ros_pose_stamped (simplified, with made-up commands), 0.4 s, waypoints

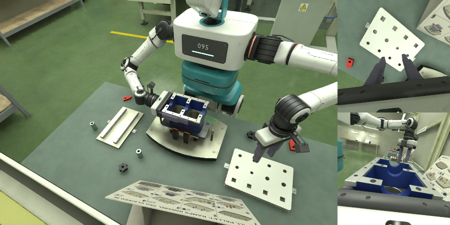R 338 40 187, -9 100 0, 99 9 5, 108. L 381 360 148, 0 0 -100, 77 -64 0, 50. Base. Camera 818 276 796, -53 -39 -75, -51 85 -8
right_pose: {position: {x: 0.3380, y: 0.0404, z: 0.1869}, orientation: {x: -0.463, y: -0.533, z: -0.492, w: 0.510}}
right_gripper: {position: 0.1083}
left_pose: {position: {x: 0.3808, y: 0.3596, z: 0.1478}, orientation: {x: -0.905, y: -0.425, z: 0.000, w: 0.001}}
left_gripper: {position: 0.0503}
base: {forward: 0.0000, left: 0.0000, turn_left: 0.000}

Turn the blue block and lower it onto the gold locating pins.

right_pose: {position: {x: 0.3373, y: 0.0375, z: 0.1864}, orientation: {x: -0.463, y: -0.533, z: -0.491, w: 0.510}}
right_gripper: {position: 0.1280}
left_pose: {position: {x: 0.3803, y: 0.3595, z: 0.1480}, orientation: {x: -0.905, y: -0.425, z: 0.000, w: 0.001}}
base: {forward: -0.0001, left: 0.0000, turn_left: 0.000}
